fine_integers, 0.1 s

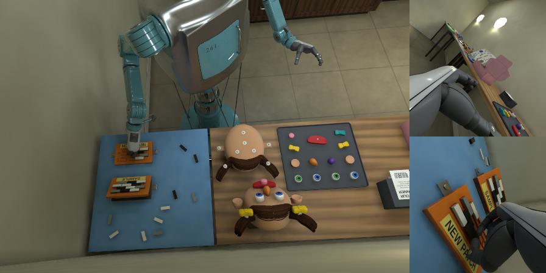R 86 -514 21, -27 -39 -88, 82 -58 1, 2, tips 18 34 106, 19 57 108, 6 45 65. L 302 410 79, 77 -63 0, -63 -77 2, 96, tips 15 12 123, 21 -106 124, 4 -106 125. Base. Camera 648 -445 1114, -33 20 -92, 63 77 -6
8650,-51391,2067,25276,13096,-6243,209,1791,3390,10631,1870,5733,10803,644,4464,6468,30174,41025,7867,18289,-6331,18088,9600,1514,1192,12311,2122,-10562,12426,406,-10615,12531,0,0,0

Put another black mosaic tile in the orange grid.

8649,-51390,1667,25275,13106,-6249,0,1801,3705,10518,1883,5407,10609,647,4466,6416,30173,41037,7865,18291,-6331,18086,9600,1513,1192,12312,2123,-10561,12426,406,-10614,12531,-7,-8,-1
